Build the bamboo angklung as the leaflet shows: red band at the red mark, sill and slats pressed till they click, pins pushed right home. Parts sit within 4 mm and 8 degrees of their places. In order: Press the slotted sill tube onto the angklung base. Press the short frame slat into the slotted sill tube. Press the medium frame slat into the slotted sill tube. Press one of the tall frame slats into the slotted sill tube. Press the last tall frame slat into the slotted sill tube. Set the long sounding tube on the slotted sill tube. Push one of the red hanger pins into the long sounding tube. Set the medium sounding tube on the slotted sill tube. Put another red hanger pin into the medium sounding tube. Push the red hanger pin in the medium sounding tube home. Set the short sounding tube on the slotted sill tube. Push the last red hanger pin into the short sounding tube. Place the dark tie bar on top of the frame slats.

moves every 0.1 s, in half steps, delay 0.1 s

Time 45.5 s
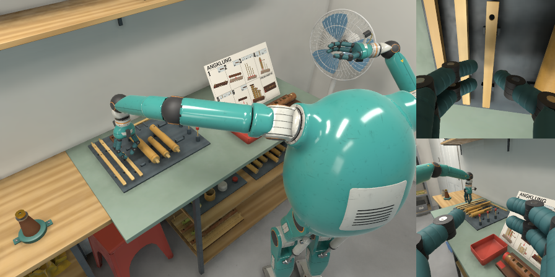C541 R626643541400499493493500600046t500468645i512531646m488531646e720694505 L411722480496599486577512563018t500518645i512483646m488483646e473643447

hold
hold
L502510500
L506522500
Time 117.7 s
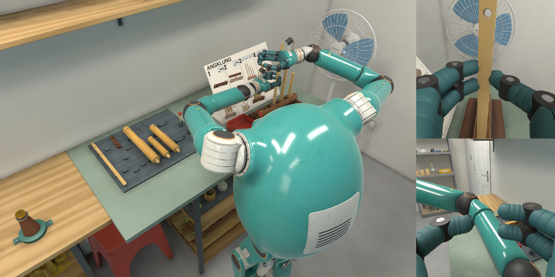C541 R549644522406500466466499594023t500479630i512520630m488520630e669666512 L579686571576505565565502424007t500511644i512487646m488487646e485670478

hold
L500510504
L502504504496500502500
L502498504
L502494504
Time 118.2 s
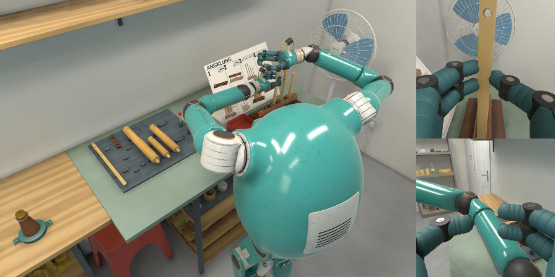C541 R549644522406500467467500594023t500479630i512520630m488520630e669666512 L579686571576506565565502424007t500511644i512487646m488487646e486669478

L502494502
hold
L500498500
hold
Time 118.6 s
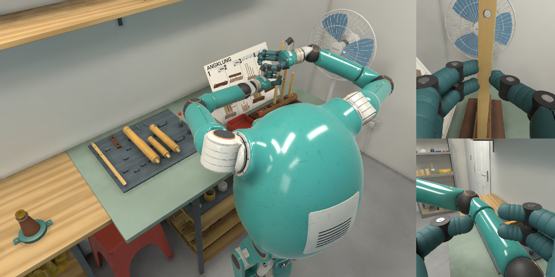C541 R549644522406500467467499594023t500479630i512520630m488520630e669666512 L579685572576507565565501424007t500511644i512487646m488487646e486668479

hold
L498508502
L498514502
L500516500
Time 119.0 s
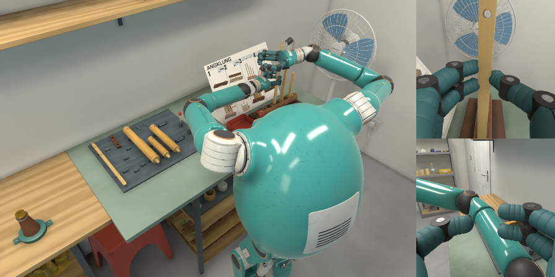C541 R549644522406500466466499594023t500479630i512520630m488520630e669666512 L579686572576507565565501424007t500511644i512487646m488487646e486668479

L500518500
hold
hold
L496510498
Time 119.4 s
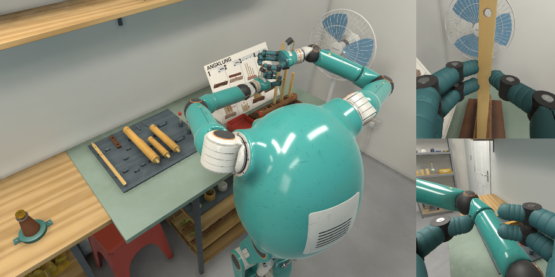C541 R549644521406500466466499594023t500479630i512520630m488520630e669666512 L579686572576505564564501424007t500511644i512487646m488487646e487668479

L494504496
L492498496
L494494496
L496494498
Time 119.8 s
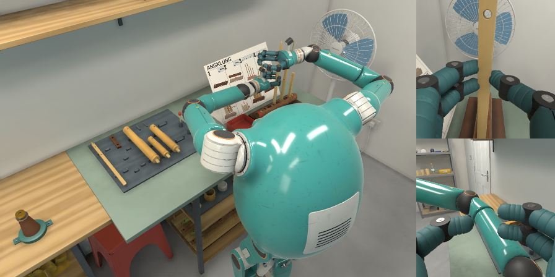C541 R549644522406500467467500594023t500479630i512520630m488520630e669666512 L578686571576507565565501424007t500511644i512487646m488487646e485669478

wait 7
L500502500
hold
hold
hold
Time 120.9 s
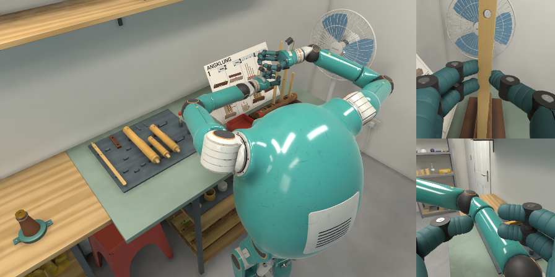C541 R549644522406500467467499594023t500479630i512520630m488520630e669666512 L578685571576507565565501424007t500511644i512487646m488487646e484668478

L500506500
L502512500
L502514500
L500514500
hold
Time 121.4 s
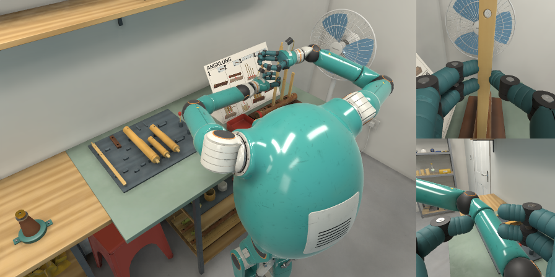C541 R549644522406500467467499594023t500479630i512520630m488520630e669666512 L578687571576507565565501424007t500511644i512487646m488487646e485669478

Lt500474485m500526487
hold
hold
L500510500
L500520500
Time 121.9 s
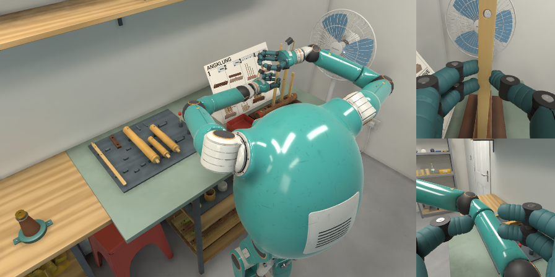C541 R549644522406500466467499594023t500479630i512520630m488520630e669666512 L578689571576507565565501424007t500512644i512487646m488487646e485670478

L500524500
L500522500500498500500
L500524500
L500524500
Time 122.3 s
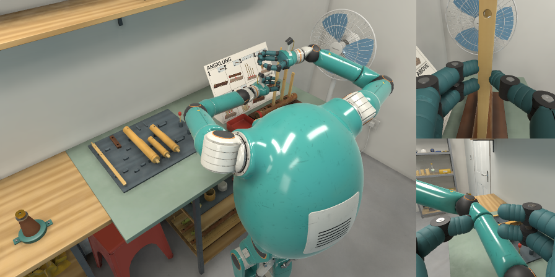C541 R549644522406500467467499594023t500479630i512520630m488520630e669666512 L578693571576507565565501424007t500512644i512487646m488487646e486673478

L500520500
L500524500
L500526500
L498524500498500502500
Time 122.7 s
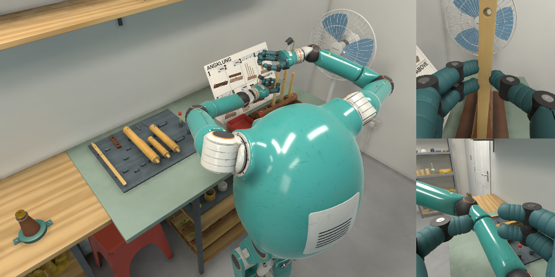C541 R549644521406500466466499594023t500479630i512520630m488520630e669666512 L578695571576505565565501424007t500512644i512487646m488487646e487674477

Lt500472483m500524488
hold
Lt500479488i500520491m500518492
L498512502t500492497i500507498m500507498
L498506502t500501500i500499500m500499500
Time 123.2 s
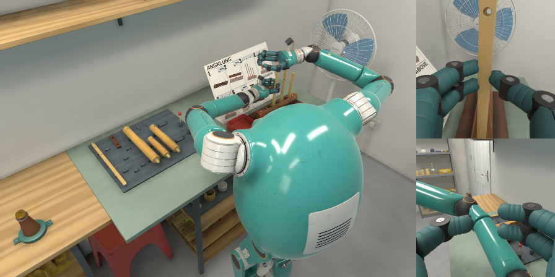C541 R549644521406500466466500594023t500479630i512520630m488520630e669666512 L578695571576504565565502424007t500511644i512487646m488487646e487674477

L500504502t500502500i500498500m500498500
Lt500503500i500497500m500497500
Li500497500
hold
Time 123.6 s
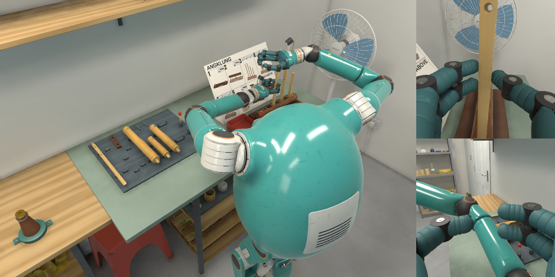C541 R549644522406500467467499594023t500479630i512520630m488520630e669666512 L578696571576506565565501424013t500515645i512485647m488485646e487674477

hold
hold
L486498488i500501500
L472496476498500500500
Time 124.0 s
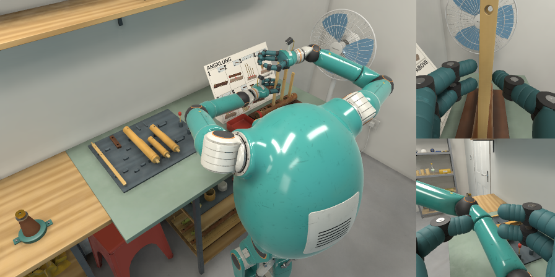C541 R549644522406500467467499594023t500479630i512520630m488520630e669666512 L578695571576506565565501424016t500516645i512483647m488483647e487674477

L460498468494498500500t500501500i500500499
L454498464490494500500i500499500
L440502460484490504500t500502501i500499500m500499500
L424504456480488508500e434536446
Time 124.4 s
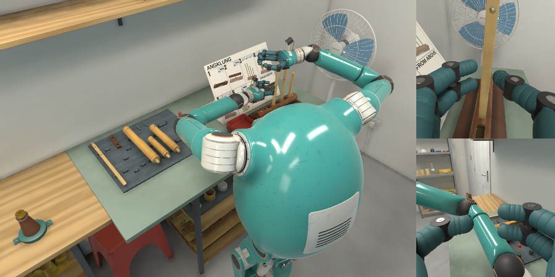C541 R549644522406500467467499594023t500479630i512520630m488520630e669666512 L568695564573511567568497427016t500517645i512483646m488483647e476680471

L410506457476488510500e430508450
L402510463474486512500t500501500e428486456
L400512469472486514500
L398514475472486514500
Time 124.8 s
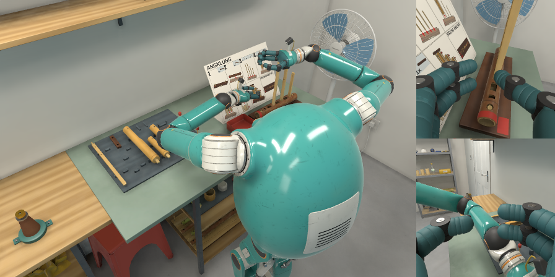C541 R549644522406500467467499594023t500479630i512520630m488520630e669666512 L545698554563532571577490437019t500518645i512483647m488483647e458682458

L398510479474488516500
L396514481474488518500
L396512481474488518500e454436474
L398512481474486516500e460440474
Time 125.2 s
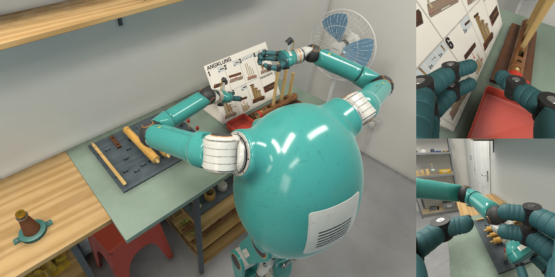C541 R549644522406500466466499594023t500479630i512520630m488520630e669666512 L522701550550553568584488447019t500519645i512483647m488482647e446670451

L398510481474486516500e466448474
L396512479474486516500e470456474
L396510477476484516500e474460472
L398510475478484516500e478464472
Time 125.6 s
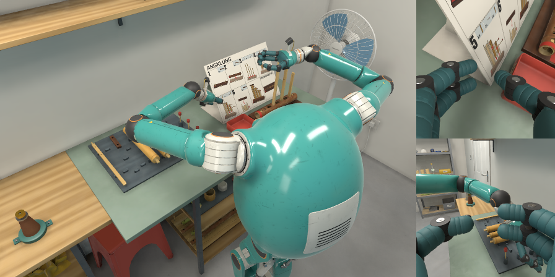C541 R549644522406500467467499594023t500479630i512520630m488520630e669666512 L501703546537568563590489458019t500519645i512483647m488482647e440662446

L398508471478484514500e480468472
L400510469478484514500e480472472
L400510465478482512500e482474472
L402508461478482512500e484474470
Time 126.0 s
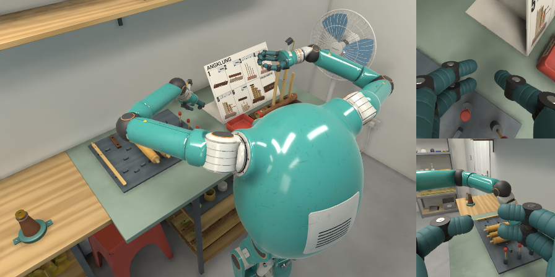C541 R549644522406500467467500594023t500479630i512520630m488520630e669666512 L479705539522581554595493471019t500519645i512483647m488482647e436655440

L402504457480480510500
L404508455480480508500
L406510451478480508500
L408508449480480506500
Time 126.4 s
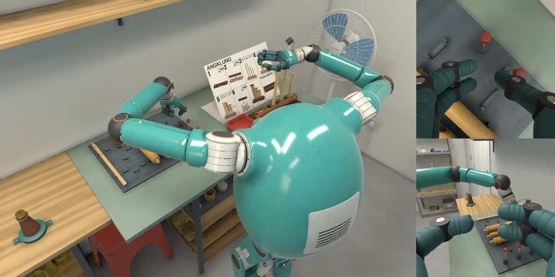C541 R549644522406500467467499594023t500479630i512520630m488520630e669666512 L457707529509590543599496487019t500519645i512483647m488482647e432650432

L408508445480478504500
L410508441480478504500e490480468
L412508440482476502500
L414508440482476500500
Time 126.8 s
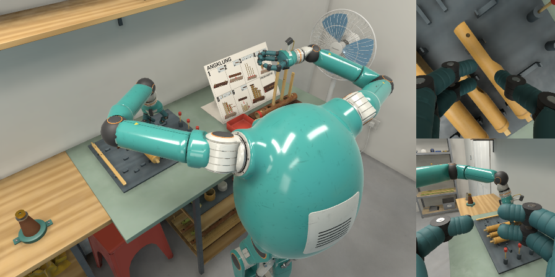C541 R549644522406500467467499594023t500479630i512520630m488520630e669666512 L436709516501595530600498504019t500519645i512483647m488482647e430647425

L416512436480476500500
L418514436480474498500
L416516434480472496500
L418518434480472494500
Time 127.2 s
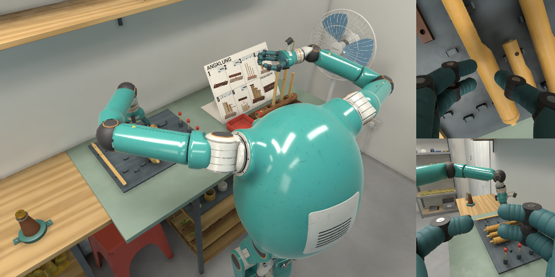C541 R549644522406500467467499594023t500479630i512520630m488520630e669666512 L418712501498599516597498524019t500519645i512483647m488482647e428645419

L420520436480472494500
L420524440478470496500e502504510
L426526450478470496500
L434526460480472496500
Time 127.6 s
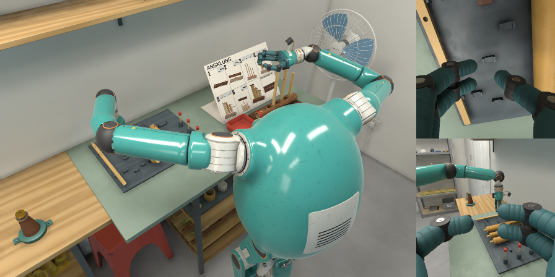C541 R549644522406500467467499594023t500479630i512520630m488520630e669666512 L400716487501600500589499545019t500519645i512483647m488482647e428646418

L446524470484474498500
L456520478486478500500
L468516486488484500500
L478512492492488500500
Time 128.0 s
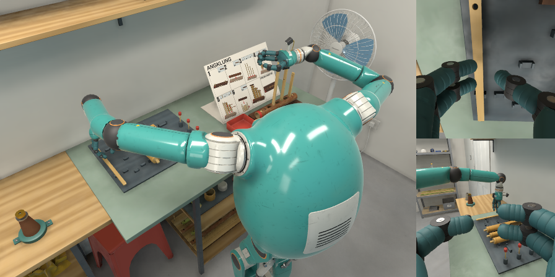C541 R549644522406500467467499594023t500479630i512520630m488520630e669666512 L389721480504599489580503560019t500519645i512483647m488482647e430651426

hold
L498502500
hold
hold
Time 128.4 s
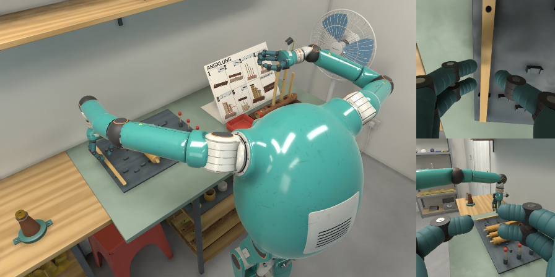C541 R549644522406500467467499594023t500479630i512520630m488520630e669666512 L387722480505599487577505563019t500519645i512483647m488482647e431653431

L498510504498500500500
L496520506
L496526506
L496524504
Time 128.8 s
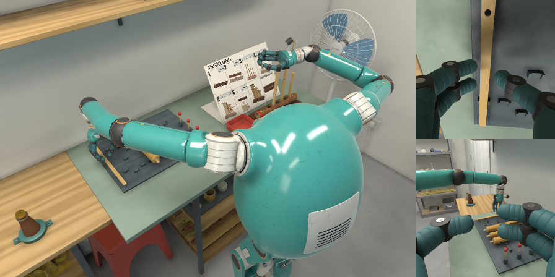C541 R549644522406500467467500594023t500479630i512520630m488520630e669666512 L387725480505599486577505563019t500519645i512483647m488482647e433655433

L498526502
L500526498
L502526496
L500520496
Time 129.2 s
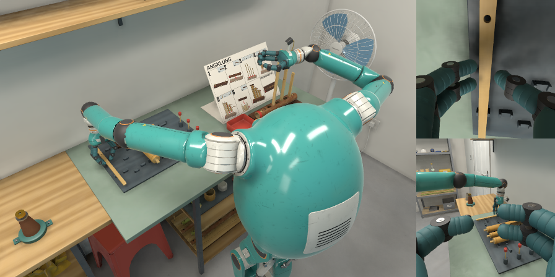C541 R549644522406500467467499594023t500479630i512520630m488520630e669666512 L386731481505599486577505563019t500519645i512483647m488482647e434658436

L500512498
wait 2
Lt500496500i500504500m500504500
Lt500495500i500505500m500505500
Li500505500m500505500
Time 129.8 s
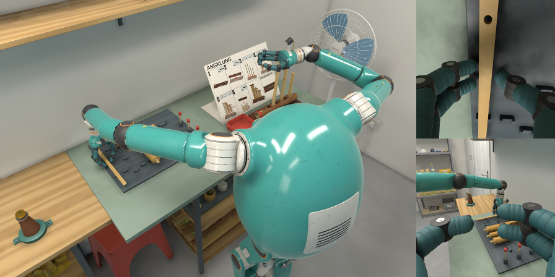C541 R549644522406500467467499594023t500479630i512520630m488520630e669666512 L386733480505599486577505563018t500518645i512483647m488483647e434660436

Lt500495500i500505500m500505500
Lt500495498i500504498m500504498
Lt500483492i500513494m500513494
Lt500473484i500522489m500521489
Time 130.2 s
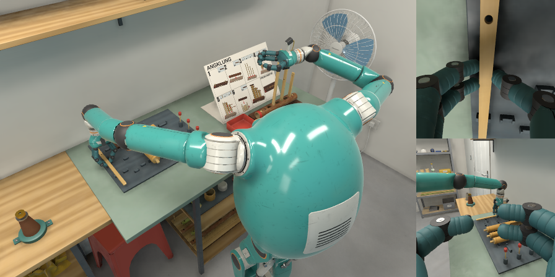C541 R549644522406500467467499594023t500479630i512520630m488520630e669666512 L386733480505599486577505563010t500514646i512487647m488487647e434660436

Lt500470482i500524488m500524488
Li500524488
hold
hold
L500488500
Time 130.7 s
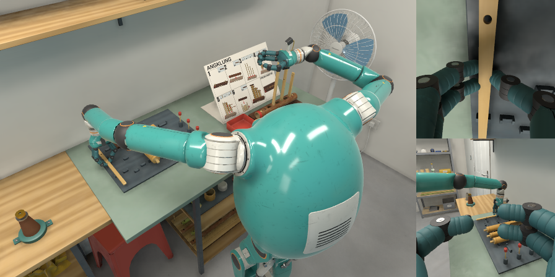C541 R549644522406500466466499594023t500479630i512520630m488520630e669666512 L386733480505599486577505563007t500512644i512488646m488488646e434660436

L500476500
L502470500
L508470504502502498500
L518468510504504498500
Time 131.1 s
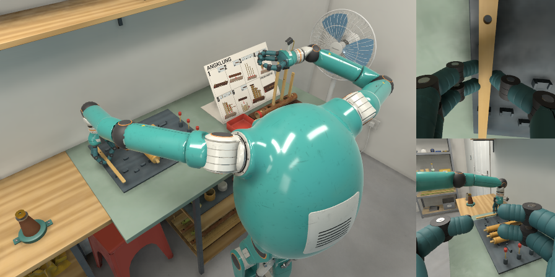C541 R549644522406500466466499594023t500479630i512520630m488520630e669666512 L387728480505599486577505563007t500512644i512488646m488488646e433656433

L532466516506508496500
L550462524510512494500e486468466
L564460530514516492500e488464462
L576458534516518492500
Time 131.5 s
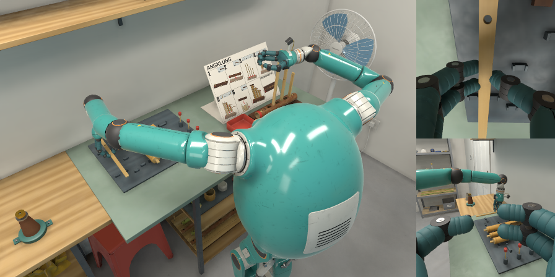C541 R549644522406500466466499594023t500479630i512520630m488520630e669666512 L393721484507599491581500559007t500512644i512488646m488488646e430652428

L582460538518518492500
L588464538518518490500
L590468539520516490500
L592472541520516492500
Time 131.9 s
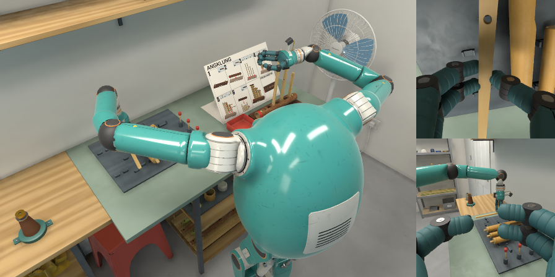C541 R549644522406500466466499594023t500479630i512520630m488520630e669666512 L411713492512599502588489546007t500512644i512488646m488488646e429646421

L592476539520516492500
L594478539520518490500
L594480539522518490500e500494498
L594482541522516492500
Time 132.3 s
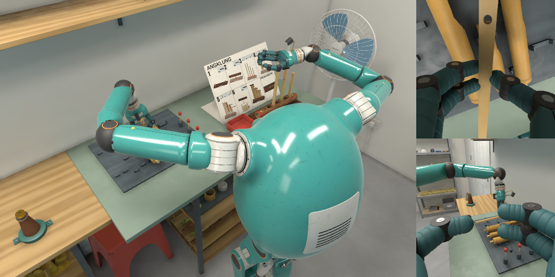C541 R549644522406500466466499594023t500479630i512520630m488520630e669666512 L432707501518597515592478532007t500512644i512488646m488488646e428646418

L594482539522516492500
L596482537522516490500
L594482537522516490500
L594482537522518492500
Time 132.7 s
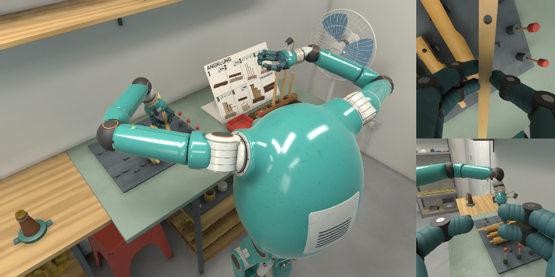C541 R549644522406500466466499594023t500479630i512520630m488520630e669666512 L453703510527592528594468515007t500512644i512488646m488488646e428646419

L594482537522518492500
L596482535524516492500e506510524
L596482535524516492500e508510528
L594480535524518492500e510516532
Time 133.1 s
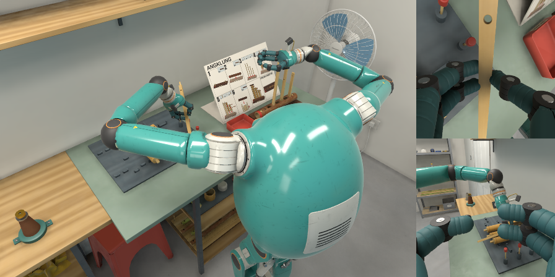C541 R549644522406500466466500594023t500479630i512520630m488520630e669666512 L477698519537583541592462495007t500512644i512488646m488488646e430649426

L594480535524518492500e512520536
L596480535524516490500e514520538
L594478535524516490500
L594478533526518492500
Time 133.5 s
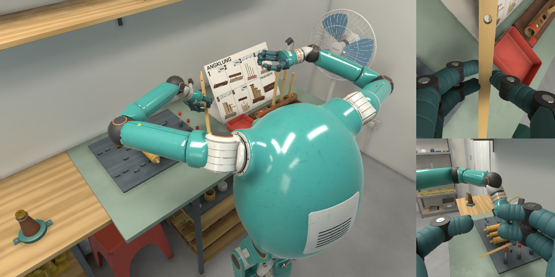C541 R549644522406500466466500594023t500479630i512520630m488520630e669666512 L496694527547574548588459478007t500512644i512488646m488488646e432652433

L594480535528516492500
L594480535528516492500
L596480535528516492500
L596480537528514494500e538524552
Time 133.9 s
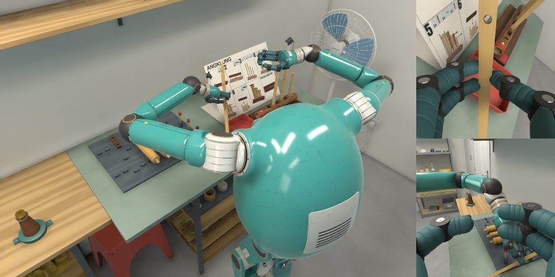C541 R549644522406500467467499594023t500479630i512520630m488520630e669666512 L517689534557561555582460459007t500512644i512488646m488488646e438658443

L594482539530514494500e542524552
L594484539532514494500
L594490539532512494500
L590490539534512496500
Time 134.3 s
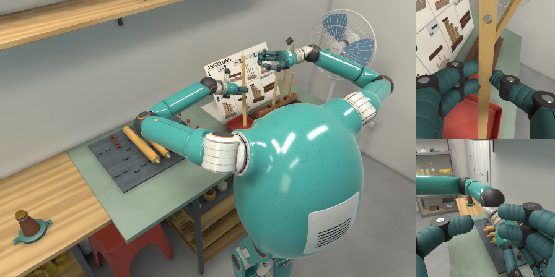C541 R549644522406500467467499594023t500479630i512520630m488520630e669666512 L539685543566545560575468441007t500512644i512488646m488488646e447665455

L586494538536510496500
L578498536536508498500
L570500534534508500500
L556504530528506500500
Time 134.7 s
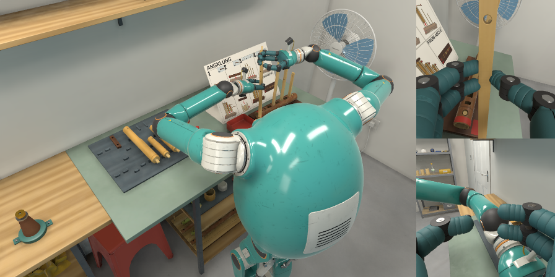C541 R549644522406500467467499594023t500479630i512520630m488520630e669666512 L560683552573526564568486428007t500512644i512488646m488488646e463675465

L544506524524504500500e542520516
L532506518518502500500e532516512
L522502512514500500500e522512508
L510504506e512510504
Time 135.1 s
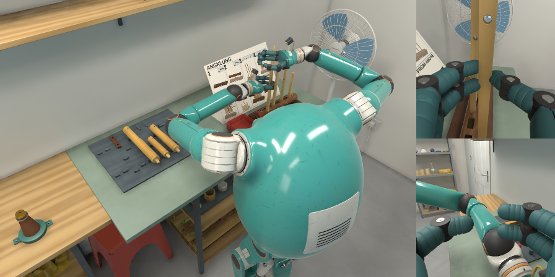C541 R549644522406500466466499594023t500479630i512520630m488520630e669666512 L568684557575516565566498425007t500512644i512488646m488488646e470678468

Le504504500
hold
hold
L494502510500502502500
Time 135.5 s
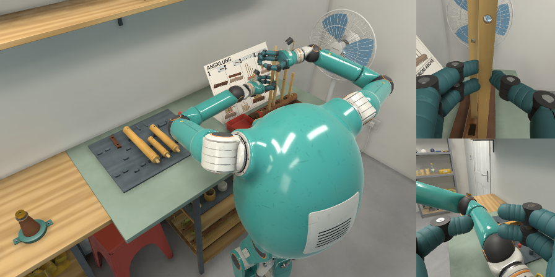C541 R549644522406500467467499594023t500479630i512520630m488520630e669666512 L570684557574514565566500425007t500512644i512488646m488488646e471679469

L488502520502502502500
L484502522502500502500
L486504518
L490500512
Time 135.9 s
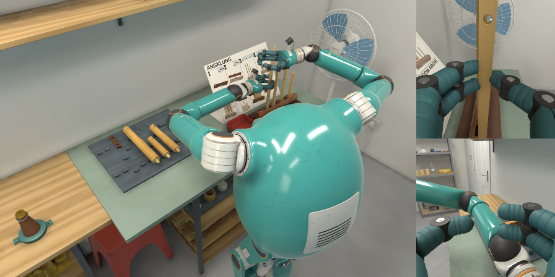C541 R549644522406500467467499594023t500479630i512520630m488520630e669666512 L568685561575514565565502424007t500512644i512488646m488488646e470673471

hold
hold
Lt500473484i500525487m500524488
hold
L502506498
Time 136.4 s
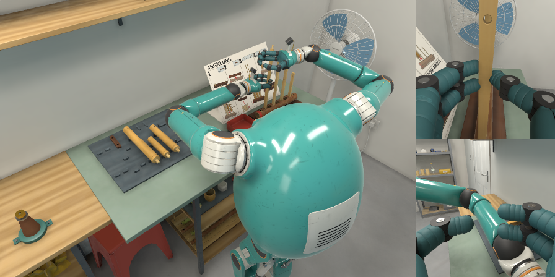C541 R549644522406500467467499594023t500479630i512520630m488520630e669666512 L566685562575515565565502424007t500512644i512488646m488488646e470670471

L502512498
L502516498
L500514500
hold
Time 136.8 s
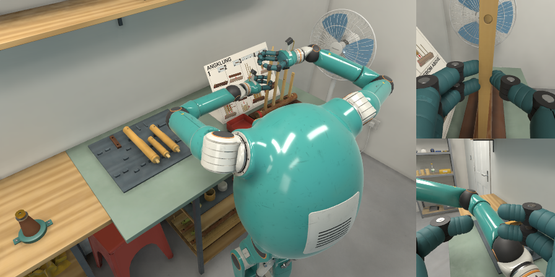C541 R549644522406500467467499594023t500479630i512520630m488520630e669666512 L567687562575515565565502424007t500512644i512488646m488488646e470672471

L500502500
hold
hold
L500510500
L500518500502500500500
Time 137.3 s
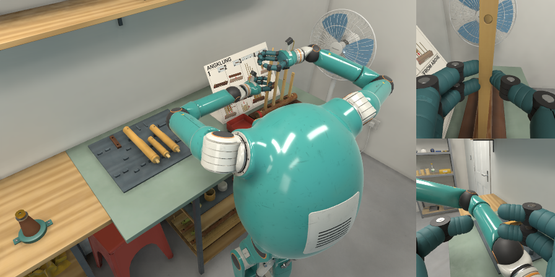C541 R549644522406500467467499594023t500479630i512520630m488520630e669666512 L567688562575515565565502424007t500512644i512488646m488488646e470673471

L498522498
L498522498
L500522500500502500500
L500520500
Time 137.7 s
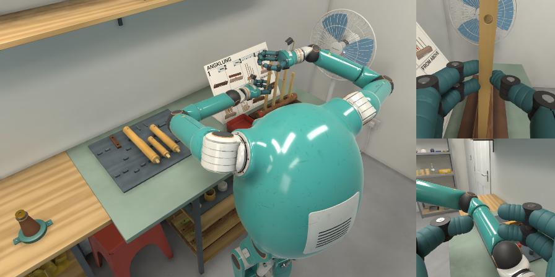C541 R549644522406500467467499594023t500479630i512520630m488520630e669666512 L566692562575514565565503424007t500512644i512488646m488488646e471675470

L500520500
L500526500
L498526500
hold
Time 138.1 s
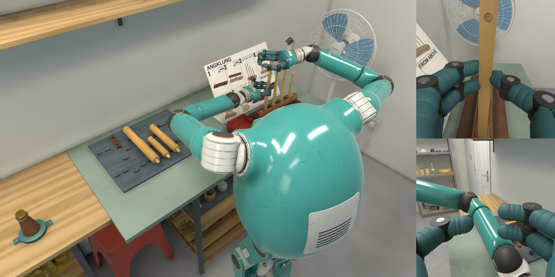C541 R549644521406500466466499594023t500479630i512520630m488520630e669666512 L567694562576512564564503424007t500512644i512488646m488488646e472674471

hold
Lt500472483i500524488
L500522500t500478488i500519492m500518492
L500514500t500492497i500507498m500506498
L500506500t500501500i500499500m500499500
